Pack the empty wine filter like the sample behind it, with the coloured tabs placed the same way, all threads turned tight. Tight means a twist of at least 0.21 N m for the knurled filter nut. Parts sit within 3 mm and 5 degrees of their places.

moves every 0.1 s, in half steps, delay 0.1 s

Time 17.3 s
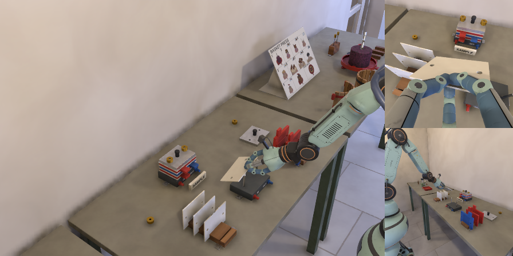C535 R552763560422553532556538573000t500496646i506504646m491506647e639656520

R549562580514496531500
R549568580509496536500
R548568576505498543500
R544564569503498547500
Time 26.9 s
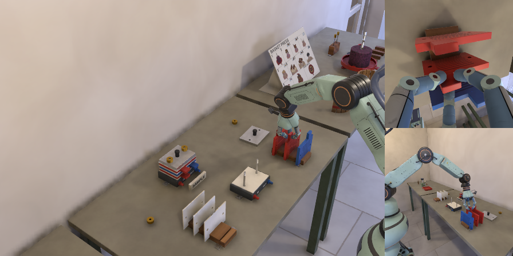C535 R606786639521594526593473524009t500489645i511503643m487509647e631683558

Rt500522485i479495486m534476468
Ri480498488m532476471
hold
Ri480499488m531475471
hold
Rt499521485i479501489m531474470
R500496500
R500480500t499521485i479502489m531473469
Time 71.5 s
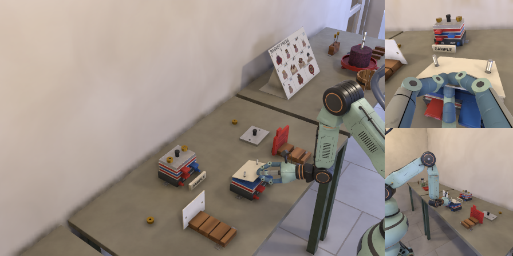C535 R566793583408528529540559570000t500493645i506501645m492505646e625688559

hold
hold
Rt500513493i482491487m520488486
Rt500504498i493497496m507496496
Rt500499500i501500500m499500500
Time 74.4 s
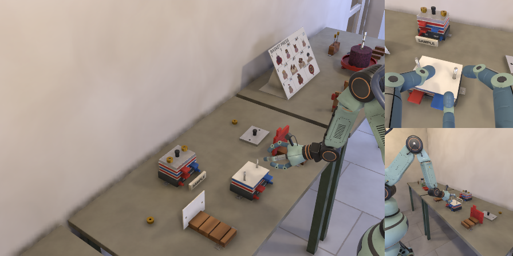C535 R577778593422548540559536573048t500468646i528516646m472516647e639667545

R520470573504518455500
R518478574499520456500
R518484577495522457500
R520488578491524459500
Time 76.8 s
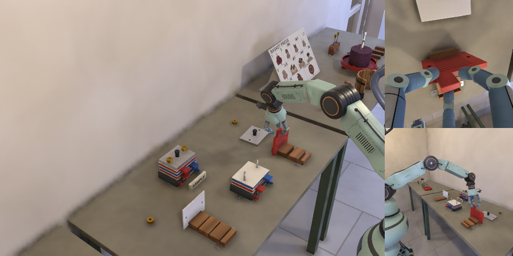C535 R594786649522594526593472524033t500475646i521512647m480511647e625695564

R500502500t500504500i496498500m505497499
Rt500504500i496498500m505498500
Rt500504500i496497500m504498500
Rt500504500i499500500m500501500
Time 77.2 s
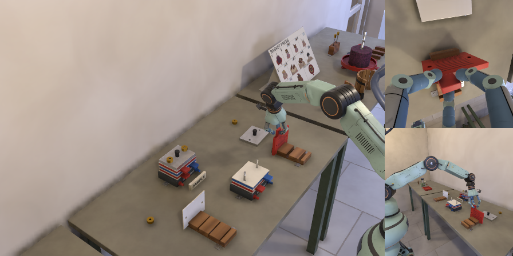C535 R594786649522594526593472524022t500481646i517510647m485509647e625696564

Rt500504501m499501500
Rt500504501
Rt500505500
Rt500506500
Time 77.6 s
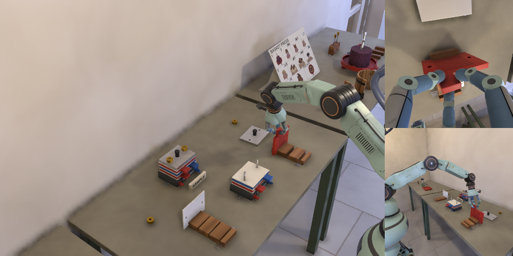C535 R594786649522594526593472524020t500485647i517510647m484509647e625696564

Rt500506500
Rt500505497i493496497m507495496
Rt500514491i480488488m521487487
Rt500522484i471483478m532481476
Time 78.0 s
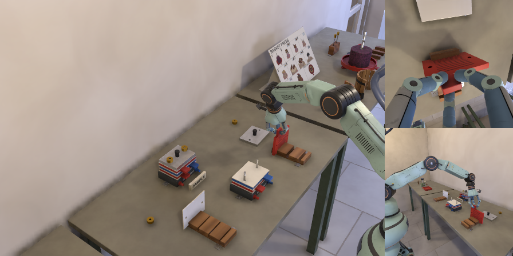C535 R594786649522594526593472524013t500490646i514508645m485510646e625696564

Rt500524483i473486480m534479472
Ri480493487m533477472
Rt500521485i478490483m532477473
R500496500
R500482500
R499462499501500501500
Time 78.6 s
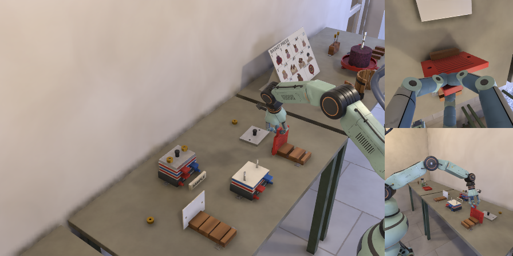C535 R594786649522594526593472524005t500493644i507500641m486510646e625696564

R496444490504500510500
R495436477505500520500
R491452459511502534500
R484476443513504546500
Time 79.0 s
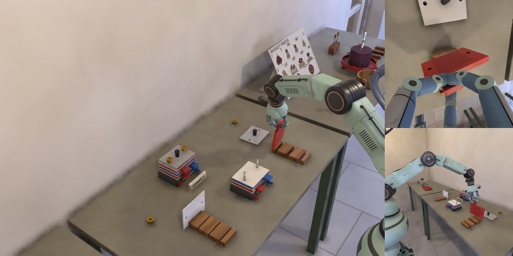C535 R592774646512595529596481522005t500492644i507499641m488511645e631681556

R482490432515508550500
R480496427517510550500
R477500425519514548500
R477504425517514547500m529475473
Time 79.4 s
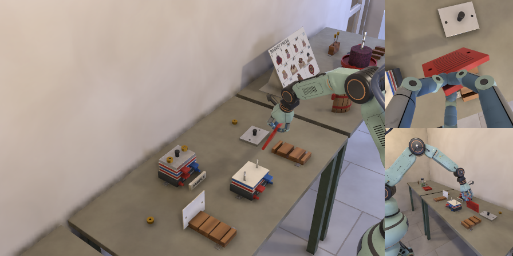C535 R588772633483590540598511517005t500492644i507499641m488511645e638668546

R476508423519514543500
R477510425519516540500
R473510423519514537500
R472510422522512534500
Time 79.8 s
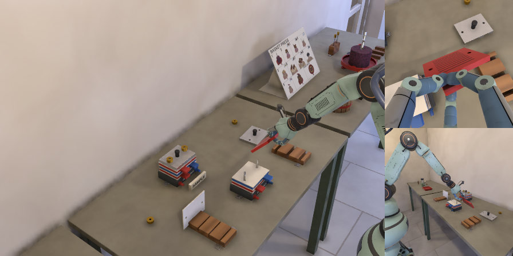C535 R582773615460572557590543509005t500492644i507499640m488511645e640661533

R472512422523510530500
R472514424525510526500
R473514426526508525500
R475516427529506522500
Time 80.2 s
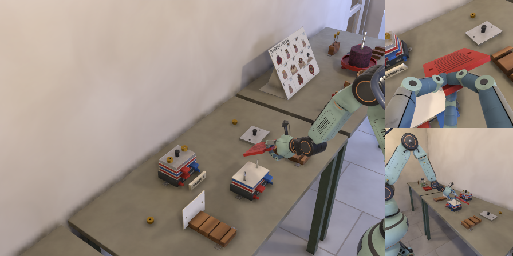C535 R577775600453553570581558510005t500492644i507499640m488511645e634662531

R475518427534502518500
R473518429536500518500t500521486m529474473
R474518433541500516500
R479520440541500514500
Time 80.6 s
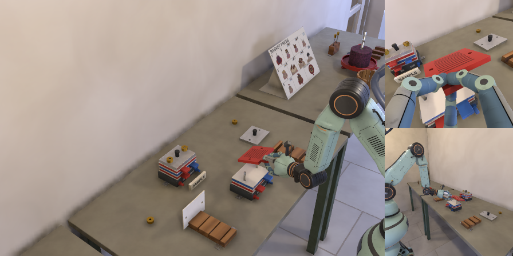C535 R571778584448528581572565523005t500492644i507499640m488511645e615673529

R484518454537500512500
R491512473525500509500
R496506487514500506500
hold
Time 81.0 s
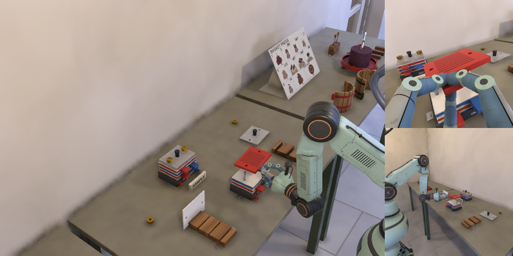C535 R568780574447503585567563539005t500492645i507499640m488511645e598691525

hold
hold
R499504501499500504500t500522485m528473472
R497510503497500508500
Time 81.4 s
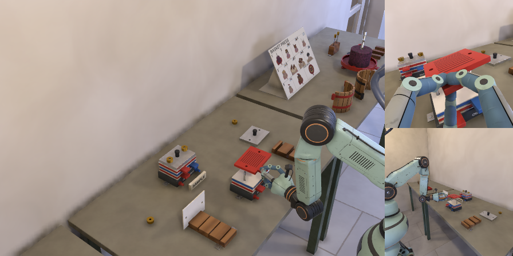C535 R568781574447501585566563541005t500492645i507499640m488511645e597693525

R497510503496500510500
R499510501494500508500
R497510500496500507500
R497512500497498508500
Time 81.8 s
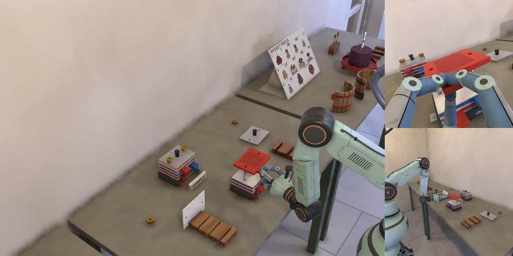C535 R567783574447501585562569538005t500492645i507499640m488510645e595696526

R499514501
R499514501499500501500
R500516500
R501518499
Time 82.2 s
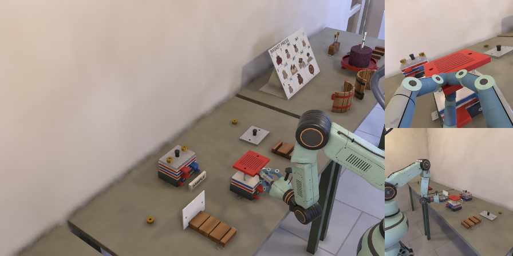C535 R567786575446500584559571537005t500492645i507499640m488510645e594699527

R500520500
R500520500
R500514500
hold
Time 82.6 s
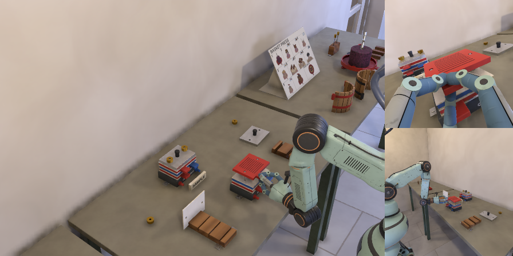C535 R567790574446500584559571537005t500492645i507499640m488510645e592703527

hold
hold
hold
R500512500496500493500
R500524500490500484500
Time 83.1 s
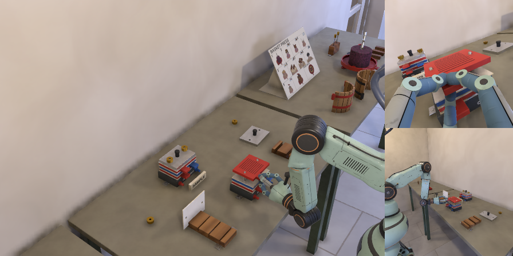C535 R567791574446501584559571537005t500492645i507499640m488510645e592703527

R500520500483500477500
R500510500478500471500
R500502500475500468500
R500502500475500468500
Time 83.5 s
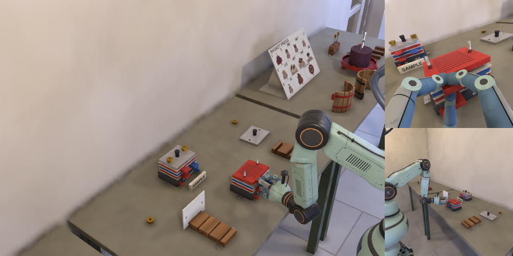C535 R567795575449522583572563528005t500492645i507499640m487510646e597692526

R500502500479498473500t500521486m530473470
R500502500483498480500t500523484m531475471
R500502500489500488500m531473469
Rt500522485
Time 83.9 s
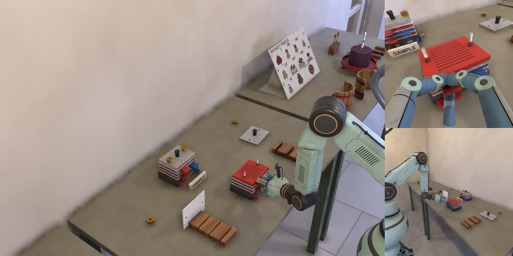C535 R567796575453540579581554522005t500492644i506499640m485510648e603684525

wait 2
Rt500512493i489495492m519485487
Rt500501500i499500500m501500500
Rt500498500i502501500m498501500
Rt500496500i503502500m497502499
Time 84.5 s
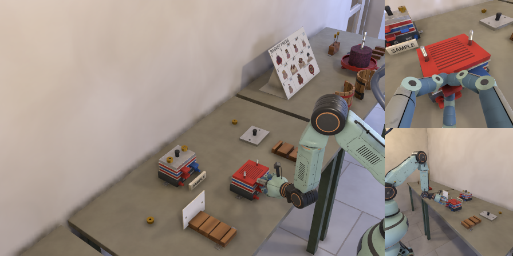C535 R567796575454542578583553520009t500491645i507501641m482511649e604683525

Rt500496500i502501500m497502499
Rt500497500
hold
Rm499500500
R501500496
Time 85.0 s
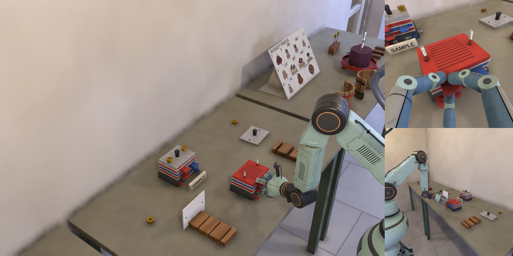C535 R567796575454543578583552520015t500487645i509502641m479513648e604683525

R507500490
R512498480
R516498471
R518498469m501500500
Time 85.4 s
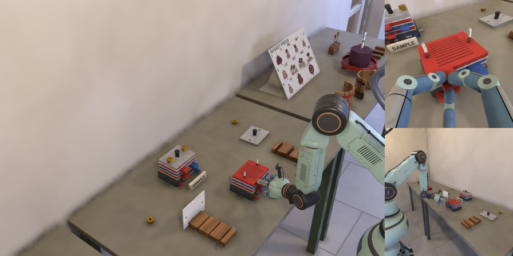C535 R569796572454543578583552520016t500487645i509502641m479513648e604682524

R515498475t500497500i502502502m503498499
R509498483t500495501i505505504
Rt500495501i506506504m503497499
R501500499t500496501i505505503
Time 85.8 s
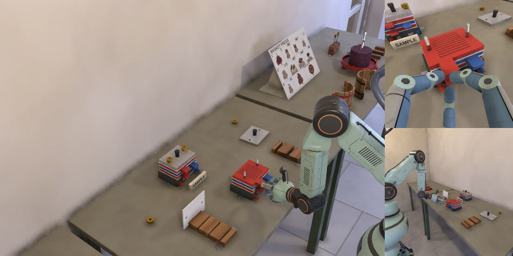C535 R571795567454543578583552520019t500483645i512505643m481512647e603681520

Rt500498501i504504502
hold
hold
R486490497489500503500t500493501i506504501m495503500
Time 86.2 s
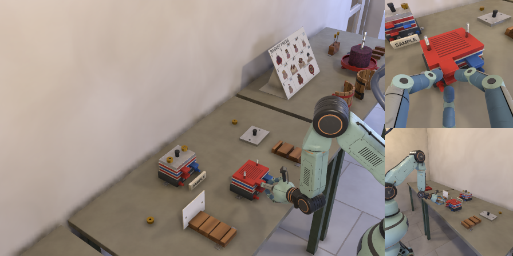C535 R571795567454542578583552520023t500481646i516509646m482510647e603681520

R469480494476498504500t500490501i509505501m492504500
R448472489463494505500t500492500
R428468483453490503500
R417466480450486500500
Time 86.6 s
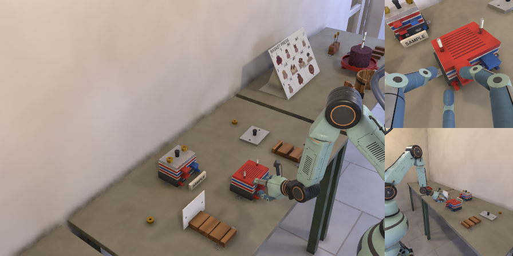C535 R563792565451556567581558510041t500471647i524514647m475514647e611673519

R413468478451482498500t500499500i501501500
R410472478452480493500
R410474478456476489500
R407476478459472486500
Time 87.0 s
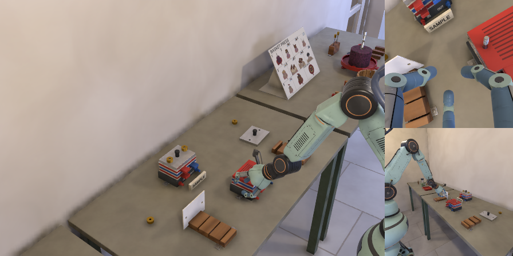C535 R543786559447577536582557500043t500470647i526515647m474514647e622665519

R407480478462470484500
R404480478465468481500
R404482478469466480500
R407488478472464480500
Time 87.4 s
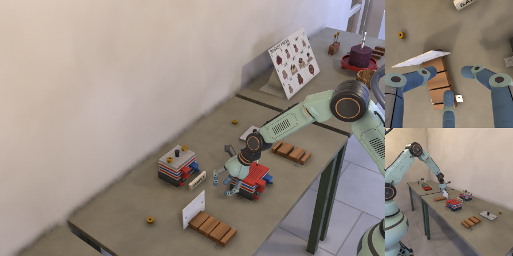C535 R521782553456590498589544507043t500470647i526515647m474514647e613674525

R411494480478464480500
R420498480482466481500
R431502483488468484500
R445504486493474487500
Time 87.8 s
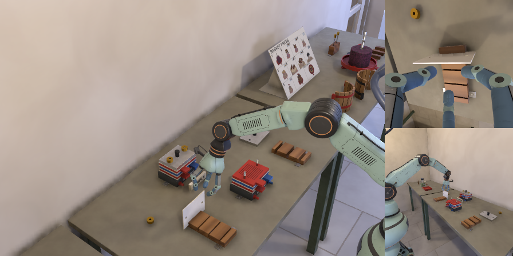C535 R506781548471593478592534522043t500470647i526515647m474514647e601689529

R461508491496480490500
R480506494499488496500
hold
R499498499
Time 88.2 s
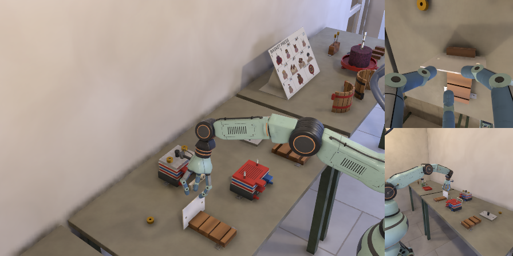C535 R499782546480594473590528533043t500470647i526515647m474514647e591708531

hold
hold
R499518501t500505500i495497500m505497500
R499536501
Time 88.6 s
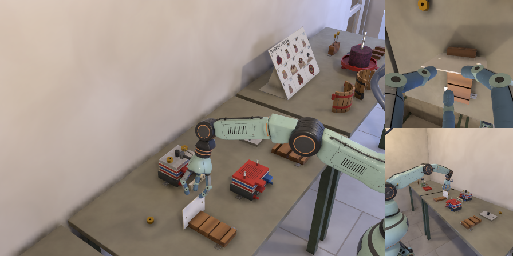C535 R499782546480594473590529533043t500471647i526515647m474514647e591708531

R500542500t500505500i495497500m506497500
R500534500499500501500t500505500i495497500m506497500
R500524500t500505500i495497500m506497500
R499514501t500505500i495497500m506497500
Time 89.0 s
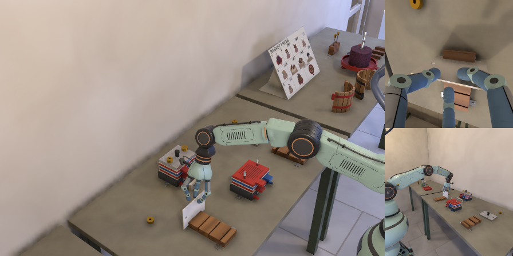C535 R499791546479594472590529533028t500478647i519511647m482510647e590711532

Rt500505500i495497500m506497500
R500500500t500505500i495497500m506497500
Rt500505500i495497500m506497500
Rt500505500i495497499m506496499
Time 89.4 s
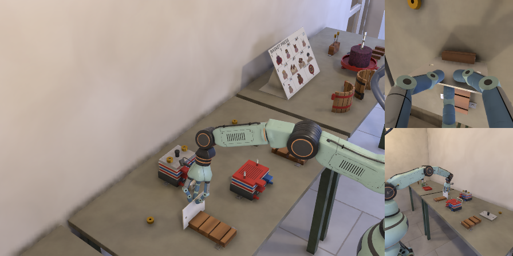C535 R499792547479594472590529533014t500484647i513508647m488507647e590712532

Rt500505500i494497499m506496499
Rt500506500i497498500m502499499
Rt500506500i499500500
Rt500504498i494497497m507496496
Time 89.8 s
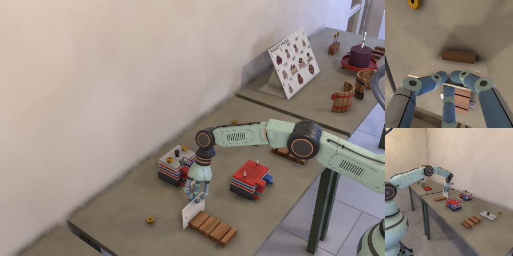C535 R499792547479594472590529533006t500489648i510505647m491506648e590712532

Rt500511493i484492490m519489488
Rt500517488i476487483m527483480
Rt500519487i476489482m529482476
Ri478490483
R500498500i478491484m527483478
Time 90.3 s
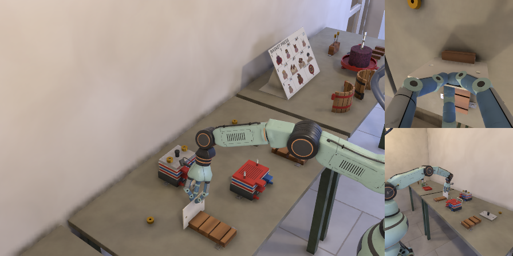C535 R499792546479594472590529533000t500492645i506501645m492505647e590712532

R500484500t500518489
R500466500i478492484
R506448503506502500500
R513440507511502503500
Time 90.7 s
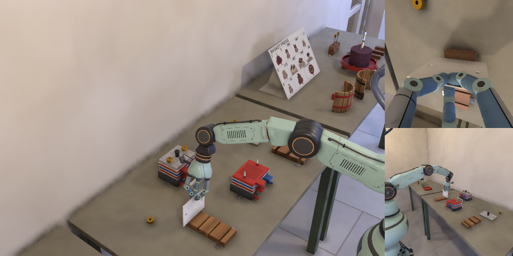C535 R499787547479594473590529533000t500492645i506502645m492505647e591710532

R527452513522502509500i477489482m527482478
R541474519529502513500
R553484524535498516500
R560492528538496519500
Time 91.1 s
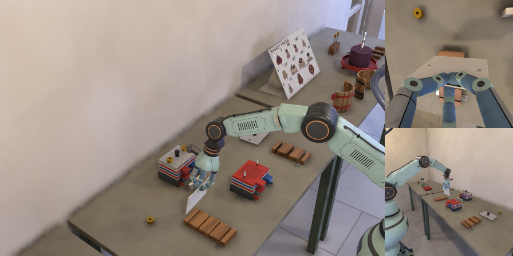C535 R507778551470595493587530539000t500492646i506501645m492505647e602686526

R564498530539494521500
R567500532539492523500
R569502534538488525500
R566504534533488523500
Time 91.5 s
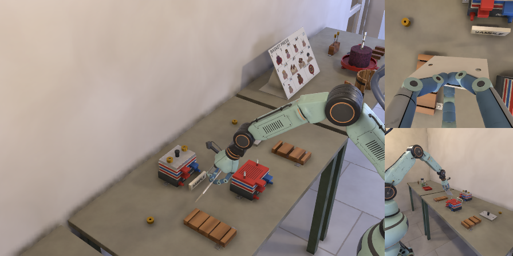C535 R519777558455588515580532551000t500492646i506501645m492505647e613673523

R564506535531488523500
R564508535526488525500t499517489m528483477
R566508537525488526500t500518488
R567510538524490527500
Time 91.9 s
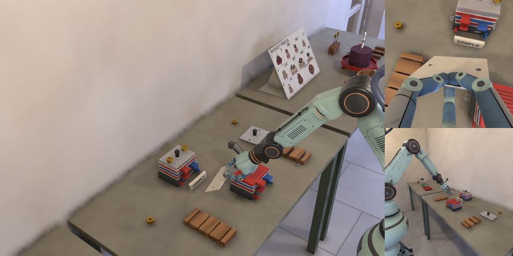C535 R533778565437573527568534566000t500492645i506501645m493505647e622666523

R567510538519490529500
R567510538518490530500m527483478
R566512539515494533500
R564514538511496534500
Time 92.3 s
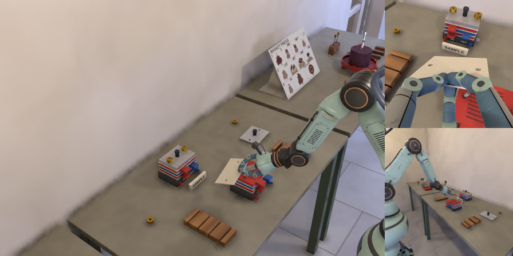C535 R549779575419550531553538576000t500492645i506501645m493505647e626667533

R564516538508496537500
R563516537506496538500
R559518535505498540500
R553520532503498541500
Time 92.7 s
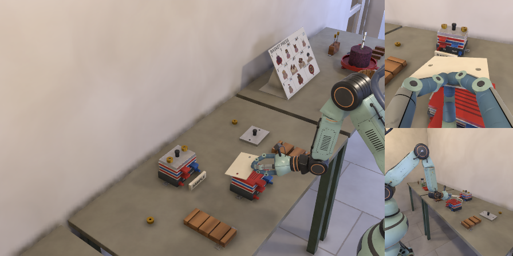C535 R561781581409528531541546578000t500492645i506501645m493505647e626676547

R541520525502500537500
R527514516502500528500
R513508507502498517500
hold
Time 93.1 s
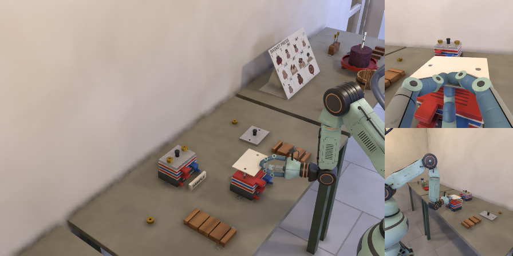C535 R569784586405505531529554579000t500492645i506501645m493505647e627692563

hold
R499506501496502501500
R497510500492504500500
R497510500492504500500
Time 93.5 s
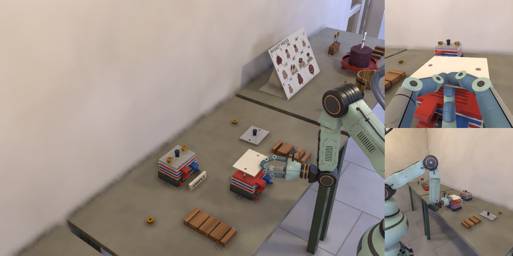C535 R569785586405504531528556578000t500492645i506501645m493505647e627695565

R497508500
R499510501
R500510500499500499500
R500512500497500497500
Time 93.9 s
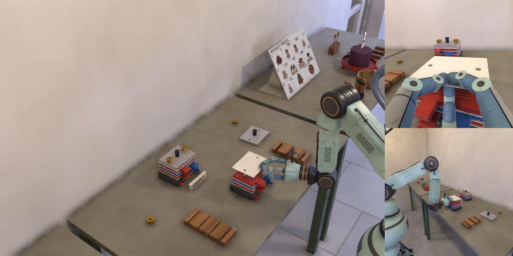C535 R569787586405505532529558576000t500492645i506501645m493505647e625696565

R500512500494500494500
R500510500492500489500
R500506500490500487500
R500504500
